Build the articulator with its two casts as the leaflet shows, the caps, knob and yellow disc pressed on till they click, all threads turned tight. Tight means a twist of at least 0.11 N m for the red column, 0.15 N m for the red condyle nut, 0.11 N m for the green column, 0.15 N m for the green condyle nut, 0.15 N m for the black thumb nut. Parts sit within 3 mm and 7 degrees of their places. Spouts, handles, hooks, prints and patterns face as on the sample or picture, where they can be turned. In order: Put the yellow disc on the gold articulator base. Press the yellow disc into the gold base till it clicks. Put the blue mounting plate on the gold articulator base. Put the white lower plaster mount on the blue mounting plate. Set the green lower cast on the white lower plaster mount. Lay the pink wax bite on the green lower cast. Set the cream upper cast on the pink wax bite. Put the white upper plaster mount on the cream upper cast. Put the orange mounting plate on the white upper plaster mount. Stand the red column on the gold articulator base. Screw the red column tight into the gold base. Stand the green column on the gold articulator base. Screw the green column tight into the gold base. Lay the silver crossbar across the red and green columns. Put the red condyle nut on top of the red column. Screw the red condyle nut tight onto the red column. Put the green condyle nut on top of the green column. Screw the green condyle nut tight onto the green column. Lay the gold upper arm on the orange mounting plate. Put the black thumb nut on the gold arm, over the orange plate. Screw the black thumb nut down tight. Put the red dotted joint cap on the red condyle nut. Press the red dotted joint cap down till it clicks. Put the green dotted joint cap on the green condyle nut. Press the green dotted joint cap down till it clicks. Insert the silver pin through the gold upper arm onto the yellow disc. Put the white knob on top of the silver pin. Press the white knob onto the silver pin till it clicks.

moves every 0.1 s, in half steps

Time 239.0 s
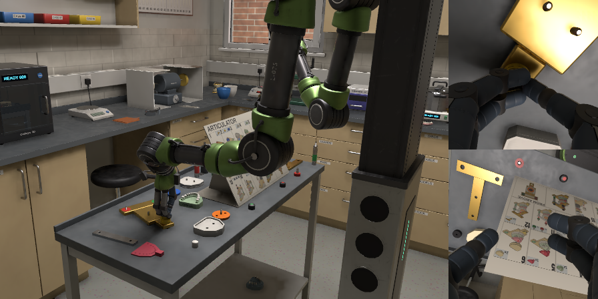C517 R563565646500600500483500401049t500466646i512532647m488532647e585566568 L458638529498600499535501594000t500507642i512498641m488497641e523567466

L505540487t500491496i500501500m500501500
Lt500495498i500499501m500498502
L507538486t500493498i500500501m500500502
L507536486t500492498i500501501
L506528488
L506518488
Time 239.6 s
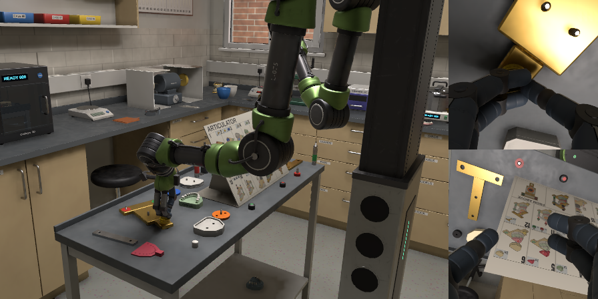C517 R564565645500600500483500401049t500466646i512532647m488532647e585566568 L458638528498600500535500594000t500506641i512499641m488498640e523567466

L504508489t500492497
L503502492m500500501
L504500494t500494497i500500501m500500501
Lt500496499i500499502m500498502
Lt500498499i500497502m500497502
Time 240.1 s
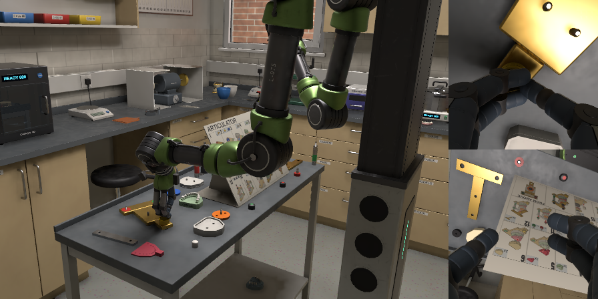C517 R563565645500600500483500401049t500466646i512532647m488532647e585566569 L458638528499600499535501594000t500506642i512498642m488497642e524568466

Lt500499500i500496502m500496502
Lt500500501i500496503m500496503
Lt500507504i500491505m500491505
Lt500507503i500489504m500489505
Lt500515502i500478504m500478505
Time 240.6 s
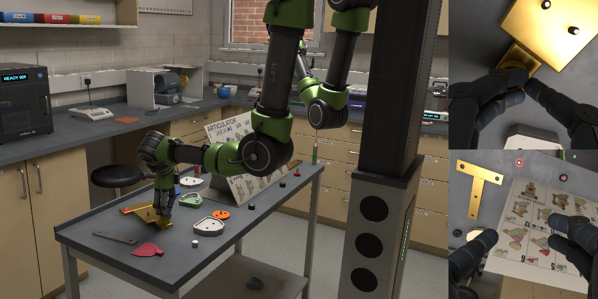C517 R563565645500600500483500401049t500466646i512532647m488532647e585566569 L458637528499600499535501594000t500511645i512496643m488495643e524567466

Lt500514501i500473504m500472505
L501504493i500472503m500471504
L499502494t500505500i500477503m500474503
L499500494i500482502m500478502
L500496496i500489501
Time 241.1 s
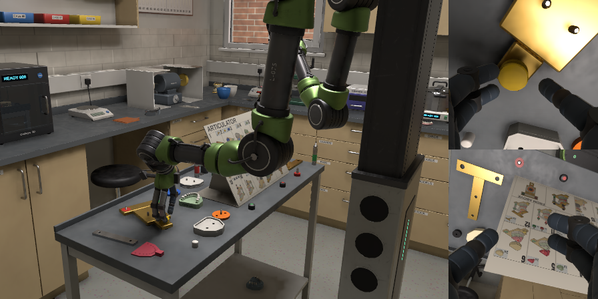C517 R563565646500600500483500401049t500466646i512532647m488532647e585566569 L458637528499600498535502594041t500524646i512466647m488465647e524568466

Li500507500m500506500
Li500513499m500514499
L502496499m500514499
Lm500509499
Li500503500
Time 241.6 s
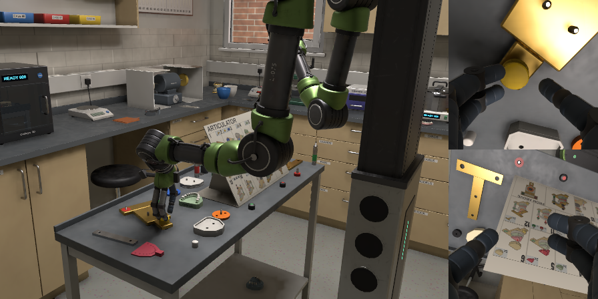C517 R563565645500600500483500401049t500466646i512532647m488532647e585566569 L458636528499600498535502594033t500524646i512474647m488474647e524567466

Li500502500
Lt500495500i500504500m500505500
Lt500489500i500512500m500512500
L502498499t500497499i500502499m500502499
Lt500491497i500507498m500507498
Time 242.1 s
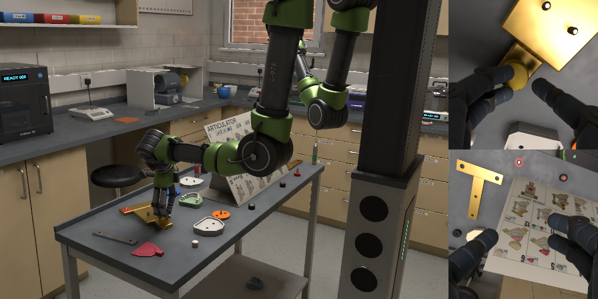C517 R563565645500600500483500401049t500466646i512532647m488532647e585566569 L458636528499600498535502594018t500518645i512482646m488483646e524567466

Lt500496500i500505500m500505500
Lt500497501i500503501m500503501
Lt500499502i500503501m500503501
L501502497t500498499i500502499m500502499
L501506497t500490496i500508497m500508497
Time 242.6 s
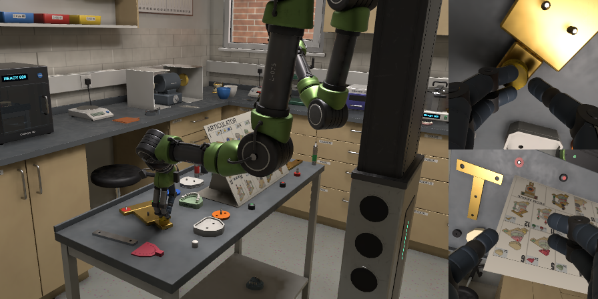C517 R563565645500600500483500401049t500466646i512532647m488532647e585566569 L458636528499600498535502594008t500513645i512487646m488488646e524567466

L503512496t500499500i500501500m500501500
L502516495t500502501i500500501
L504522494m500497502
L504530494i500497502m500496502
L506536493i500496503m500495503
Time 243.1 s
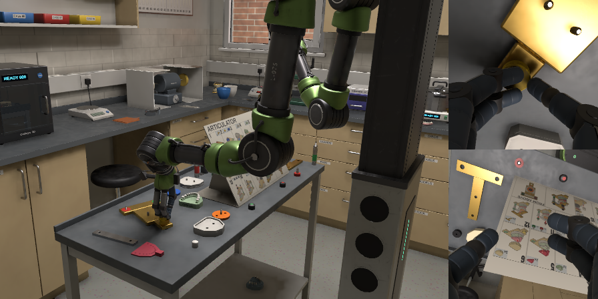C517 R563565645500600500483500401049t500466646i512532647m488532647e585566568 L458638527498600499535502594004t500513645i512492644m488492644e524567466

L506540493i500494504m500493504
L506546493i500493505m500492505
L508550494t500495498i500497503m500496503
L508550494498500496500i500497503m500497503
L507546497
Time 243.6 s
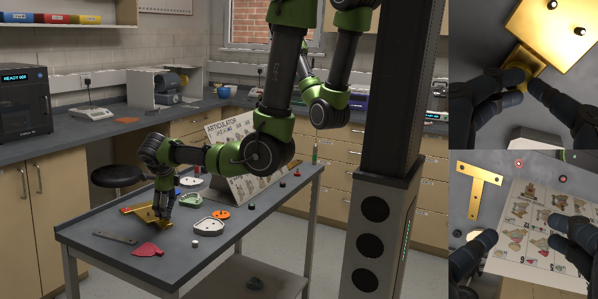C517 R564565645500600500483500401049t500466646i512532647m488532647e585566568 L458638527497600499535502594002t500513645i512493642m488494641e524567466

L505532497
L504520500
L504510500
L503502501
hold
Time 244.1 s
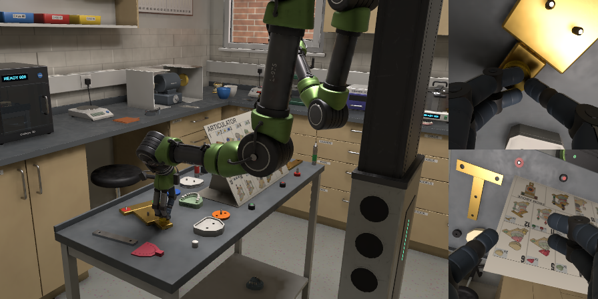C517 R563565645500600500483500401049t500466646i512532647m488532647e585566569 L458638527499600498535502594000t500509643i512492644m488492644e524568466

Lt500497499i500499501m500499501
Lt500497499i500500501m500500501
L504506498t500505502i500496503m500495503
Lt500506503i500495504m500494504
Li500494504m500493504
Li500494504m500493504
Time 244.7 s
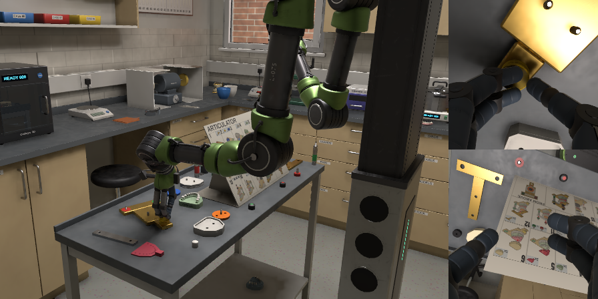C517 R563565645500600500483500401049t500466646i512532647m488532647e585566569 L458637528499600498535502594004t500512645i512491645m488491645e524567466

L501500497500500500500t500501500i500494503m500493503
Li500493503m500492503
Li500493503m500492503
hold
Li500494502
L501500497
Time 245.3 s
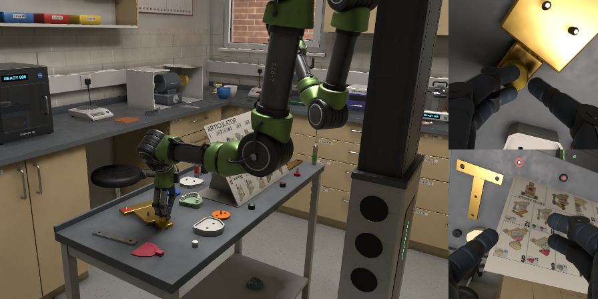C517 R563565645500600500483500401049t500466646i512532647m488532647e585566569 L458637528499600498535502594009t500513646i512487647m488487647e524567466

R501498497
L501500497
hold
L501500497i500498500m500497500
Li500499500m500498500
Lm500499500
Li500501500m500501500
Lm500502500
Lt500508500i500493499m500493499
L503504496t500516500i500483498m500483498
L503504496502500499500t500523500i500477498m500476498
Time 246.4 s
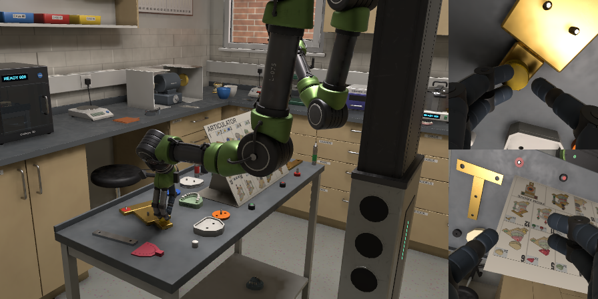C517 R563565645500600500483500401049t500466646i512532647m488532647e585566569 L458637528499600498535502594017t500517646i512482647m488482647e524567466

L501498497t500526500i500475500m500475500
L500490500502498499500t500526500i500473500m500476500
L499478507500496500500i500483500m500484500
L500472529500490500500
L499470563500480500500i500498500m500497500
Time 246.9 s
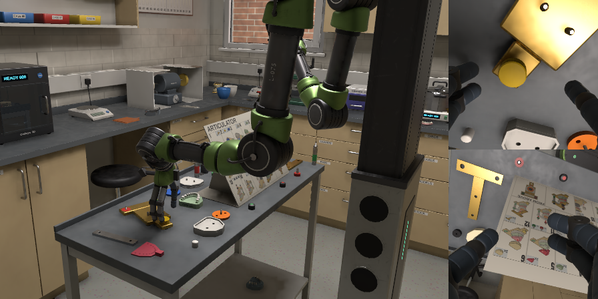C517 R563565645500600500483500401049t500466646i512532647m488532647e585566569 L458635528500600498533502594084t500551646i512449647m488450647e524567466

L497474597500468500500
L496482626503460501500
L496492641503454501500
L495498648503452501500
L494502651503452501500
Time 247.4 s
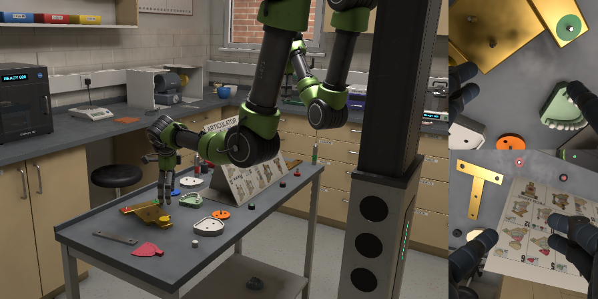C517 R563565646500600500483500401049t500466646i512532647m488532647e585566569 L457631555500600498505502600088t500553646i512448647m488448647e516565476

L494506651503452501500
L496510646503452501500
L496512632503456501500
L499514609503464501500
L499512578503474501500
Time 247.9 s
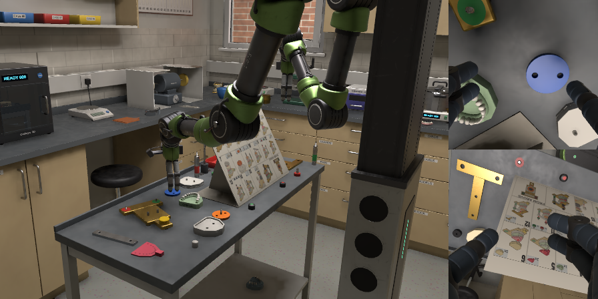C517 R563565646500600500483500401049t500466646i512532647m488532647e585566569 L455634585501600499472501596088t500553646i512448647m488448647e506557498

L500510547501484502500
hold
hold
hold
L501498497
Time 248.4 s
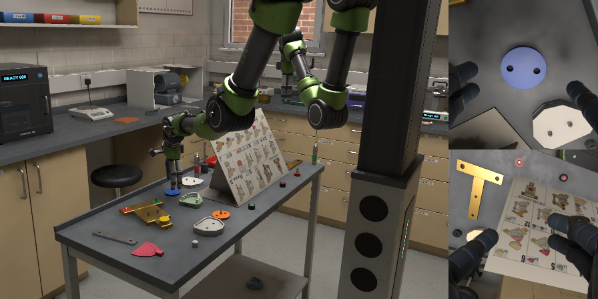C517 R563565645500600500483500401049t500466646i512532647m488532647e585566568 L455635591500600499465501594088t500553646i512448647m488448647e504554504

hold
Lt500498500i500503500m500503500
L499504498t500490500i500510500m500510500
L499510498502500499500t500496500i500503500m500503500
L499520498t500499500i500501500m500501500
L499530498t500500499i500500499m500501500
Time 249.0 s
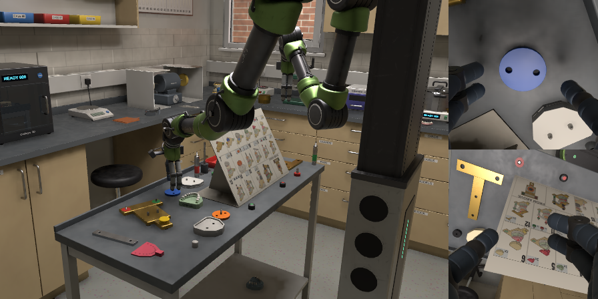C517 R563565646500600500483500401049t500466646i512532647m488532647e585566569 L455637591500600499465501594077t500548646i512453647m488453647e504553505

L501536497t500492500i500506500m500507500
L501538497t500498500i500502500m500502500
L501528497t500496500i500503500m500502500
L501518497t500490499i500509500m500508500
L501510497t500497500i500502500m500502500
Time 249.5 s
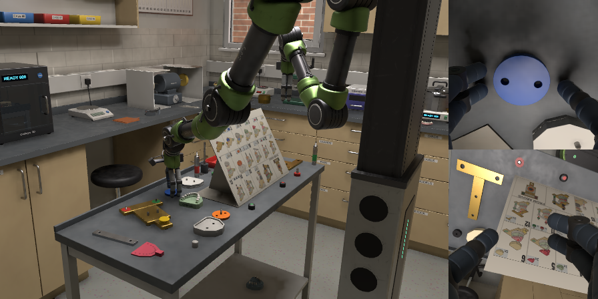C517 R563565646500600500483500401049t500466646i512532647m488532647e585566569 L455644591500600500465501594067t500542645i512458647m488458647e502550508

Lt500501500
Lt500505500i500497500m500498500
Lt500504500
Li500498500
Li500498500
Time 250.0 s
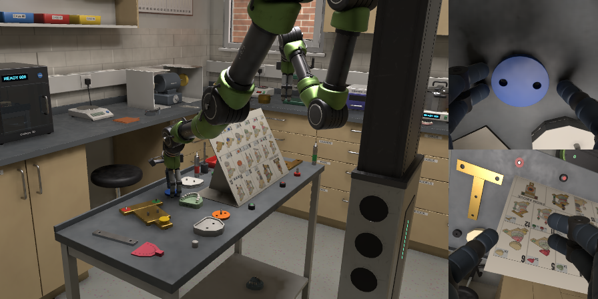C517 R563565646500600500483500401049t500466646i512532647m488532647e585566569 L455644592500600500465500594067t500543645i512459646m488458647e501550509

Lt500495500i500505500m500505500
hold
Lt500495500
Lt500495500i500505500m500505500
Lt500495500i500505500m500505500
Lt500495500i500505500m500505500
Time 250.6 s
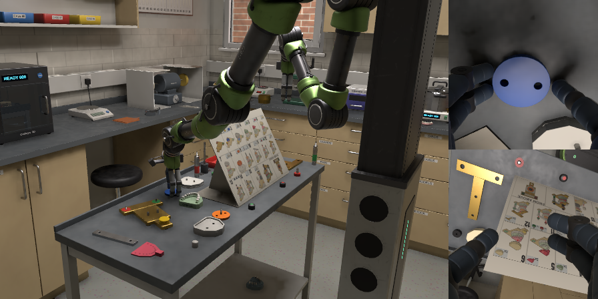C517 R563565645500600500483500401049t500466646i512532647m488532647e585566569 L455644592500600500465500594056t500537645i512464646m488463647e501550509

Lt500495500i500505500m500505500
Lt500499500i500501500m500505500
Lm500501500
Lt500496500i500503500m500502500
Lt500495499
Lm500503499
Lt500495499i500504499
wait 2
L502498495
L502494495
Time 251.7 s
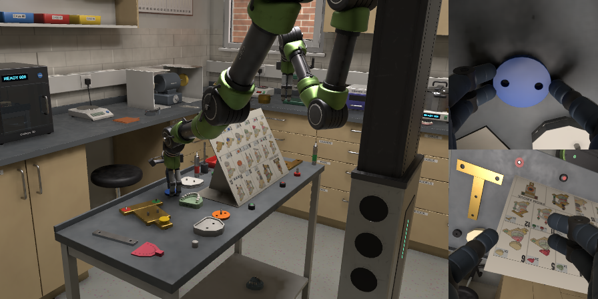C517 R563565646500600500483500401049t500466646i512532647m488532647e585566569 L455644592500600500465500594052t500534645i512466646m488465646e501550509

L501482493500504500500
L499468485500508500500
L493458461500526500500
L489454434499544498500
L480454407499566498500
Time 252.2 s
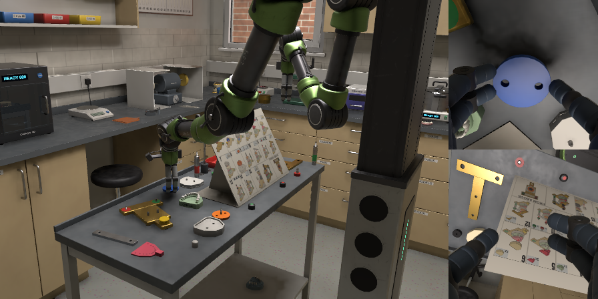C517 R563565646500600500483500401049t500466646i512532647m488532647e585566569 L454638585500600499481501598052t500534645i512466646m488465646e504555501

L478458393502578499500
L476466383502586499500
L475472381502590499500
L474478380500592500500
L474482380500590500500
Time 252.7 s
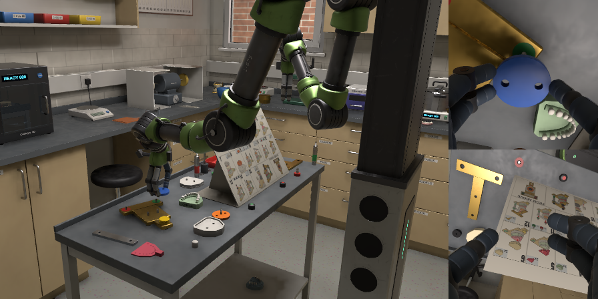C517 R563565645500600500483500401049t500466646i512532647m488532647e585566569 L448631560500600500543500590052t500534645i512466646m488465646e504560487

L475488388499584498500
L479494399499574498500
L485498421499556498500
L489502445497538499500
L494502469497522499500
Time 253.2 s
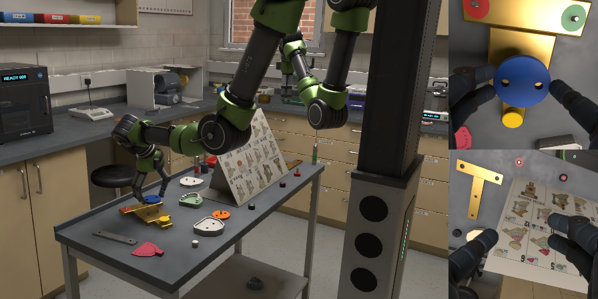C517 R563565645500600500483500401049t500466646i512532647m488532647e585566569 L444630543500600500578500562052t500534645i512466646m488465646e501561482

hold
hold
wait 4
L501500497
L499500498
hold
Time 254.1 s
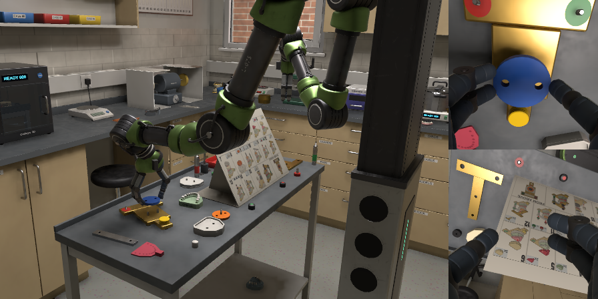C517 R563565645500600500483500401049t500466646i512532647m488532647e585566569 L444631542500600499580500560052t500534645i512466646m488465646e500560483

hold
L501498497
hold
hold
L507506492501498502500
L510514489503498501500
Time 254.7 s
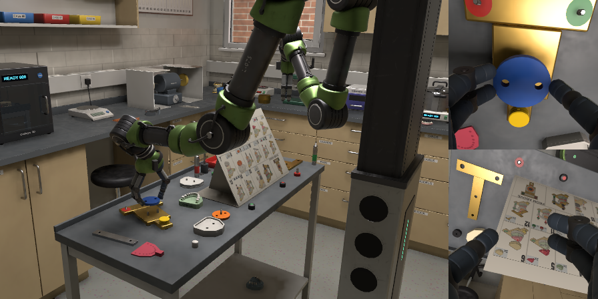C517 R563565645500600500483500401049t500466646i512532647m488532647e585566569 L444631542500600500580500561052t500534645i512466646m488465646e500560482

L514520487
L510522489503498501500
L507526492
L504528494
L503528496
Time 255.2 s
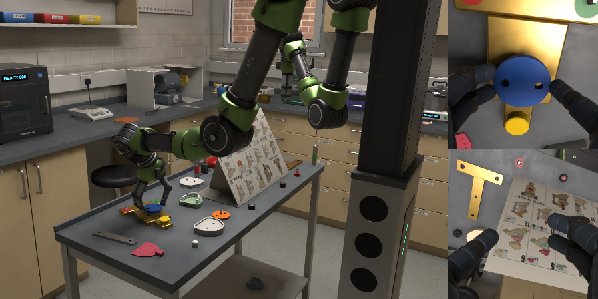C517 R563565645500600500483500401049t500466646i512532647m488532647e585566569 L446637540499600501579500561052t500534645i512466646m488465646e502561481

L501526497
L500520500
L502512499
L502506499
hold
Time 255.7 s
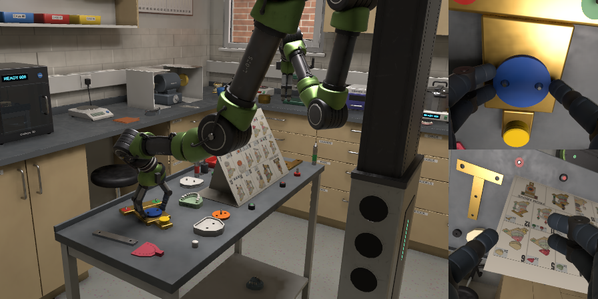C517 R563565645500600500483500401049t500466646i512532647m488532647e585566569 L446640540499600501579500561052t500534645i512466646m488466646e501561481

hold
hold
L501498497t500498500i500502500m500502500
L501496497t500501500i500501500m500501500
L501494497t500502500i500498500m500498500
L501490497t500503500i500497500m500497500
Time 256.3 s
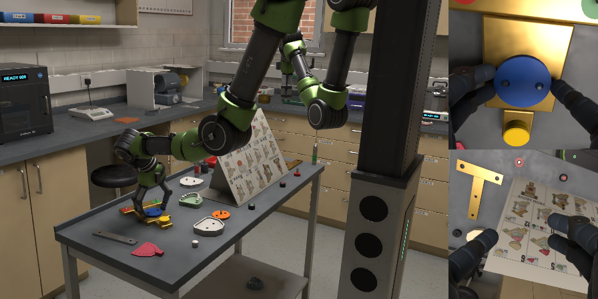C517 R563565645500600500483500401049t500466646i512532647m488532647e585566569 L446640540499600501579500561054t500536645i512465646m488465646e501561481

L501478497t500503500i500495500m500495500
L507464497t500509500i500490500m500490500
L533454486500494500500t500517500i500483500m500483500
L565450474500486500500t500524500i500477500m500477500
L602460458500478500500t500523500i500478500m500478500
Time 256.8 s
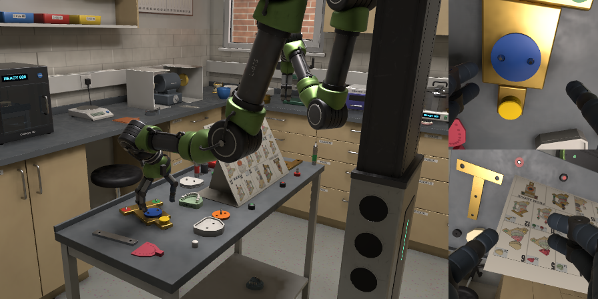C517 R563565646500600500483500401049t500466646i512532647m488532647e585566569 L452632538499600501576500565095t500557646i512444647m488444647e507564477

L626472449498472501500i500485500m500485500
L640486445498470501500
L642496444497468499500t500503500
L633506448497470499500
L615512454497474499500
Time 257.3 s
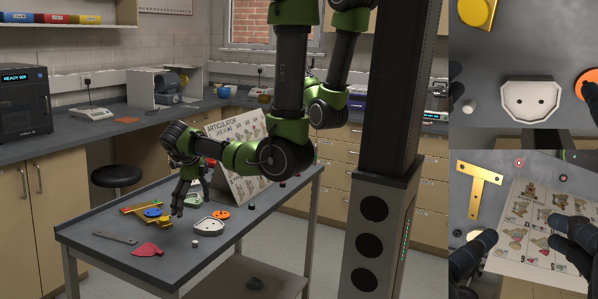C517 R563565645500600500483500401049t500466646i512532647m488532647e585566569 L480630527499600499560502580118t500568646i512433647m488433647e533568459

L587514463500482500500
L559512474500488500500
L531508485
L514504493
hold
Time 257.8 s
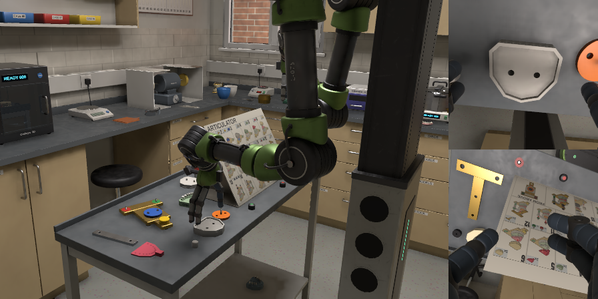C517 R563565645500600500483500401049t500466646i512532647m488532647e585566569 L490632523499600498554502584118t500568646i512433647m488433647e543566449

hold
hold
L502504499t500496500i500504500m500504500
L502512499t500495500i500505500m500505500
L500528500m500505500
L500540500502498499500t500496500i500504500m500505500
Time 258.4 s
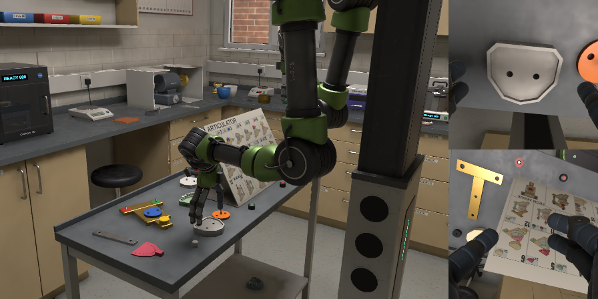C517 R563565645500600500483500401049t500466646i512532647m488532647e585566569 L490634523499600498554502584109t500564646i512438647m488438647e543566449

L499546498t500495500i500504500m500505500
L501544497i500504500m500505500
L501534497500500500500t500496500i500505500m500505500
L501524497t500495500i500505500m500505500
Li500505500m500505500
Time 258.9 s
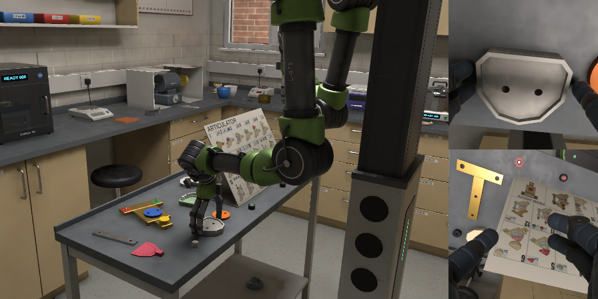C517 R563565645500600500483500401049t500466646i512532647m488532647e585566569 L490643523499600499554501584096t500558646i512444647m488445647e542566451

Lt500495500i500505500m500505500
L502500499t500495500i500505500m500505500
Lt500495500i500505500m500505500
Lt500495500i500505500m500505500
Lt500501500i500501500m500500501
Lt500497500i500502500m500503500
Lt500493500i500505500m500506500
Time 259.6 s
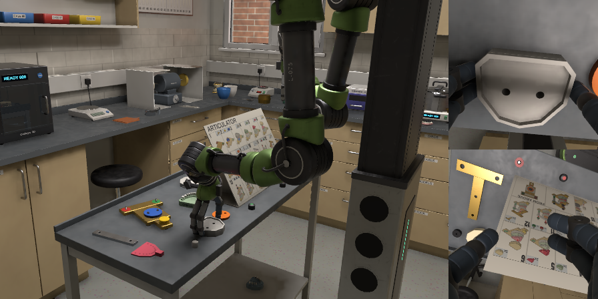C517 R563565645500600500483500401049t500466646i512532647m488532647e585566569 L490644523499600499554501584085t500552645i512450647m488450647e541566451

Lt500489500i500507500m500508500
hold
Lt500489500i500508500m500508500
L501494497t500490500m500509500
L499486498
L496472500500502500500
L476460505500506500500
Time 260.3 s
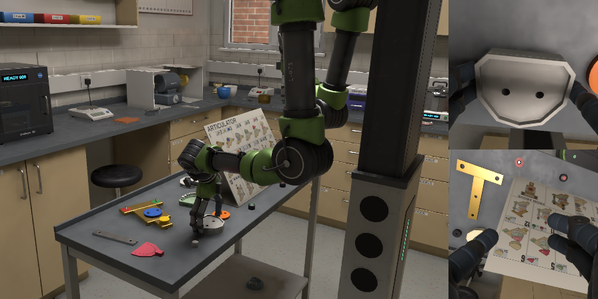C517 R563565645500600500483500401049t500466646i512532647m488532647e585566569 L490641523499600499554501584083t500551645i512450646m488450647e542566450

L449448513500512500500
L420446523500520500500
L398450528500526500500
L385456533500528500500
L379462533500530500500
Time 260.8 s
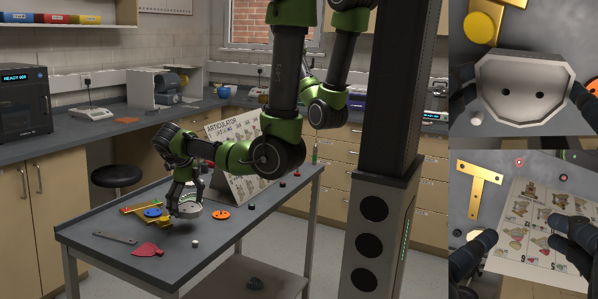C517 R563565646500600500483500401049t500466646i512532647m488532647e585566569 L471631529499600499567501574083t500551645i512450646m488450647e530568462

L382470532500530500500
L392480529500528500500
L413488521500522500500
L437494517500516500500
L462498509
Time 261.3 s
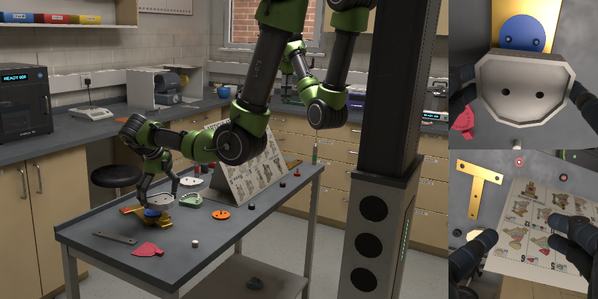C517 R563565645500600500483500401049t500466646i512532647m488532647e585566569 L452628534500600499578501562083t500551645i512450646m488450647e510565475

hold
L496498500501502502500
hold
hold
hold
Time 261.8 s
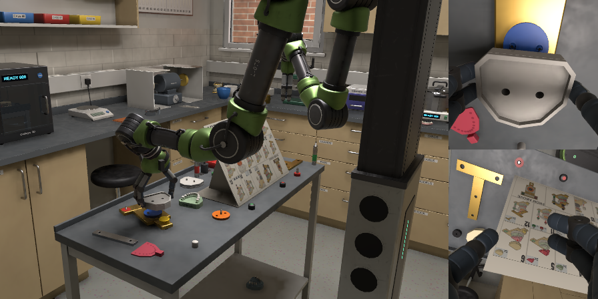C517 R563565645500600500483500401049t500466646i512532647m488532647e585566568 L449628535499600499580501561083t500551645i512450646m488450647e508564476

L496502506
L490506516498500501500
L480510527
L475512532
L476514529
